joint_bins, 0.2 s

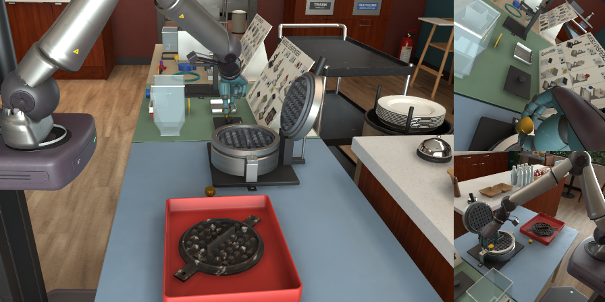R joints -5 41 32 93 18 29 -67, 494 337 145, 0 0 -100, 20 98 0, 19, tips 15 29 124, 25 64 126, 6 62 125, -10 43 56, -22 42 51. Torso joints 636. Base. Camera 468 -865 581, 2 90 -44, 100 -1 2

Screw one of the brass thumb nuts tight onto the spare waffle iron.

122 150 128 92 120 160 108 12 128 128 128 128 128 128 128 128 128 128 128 128 128 128 128 128 128 128 128
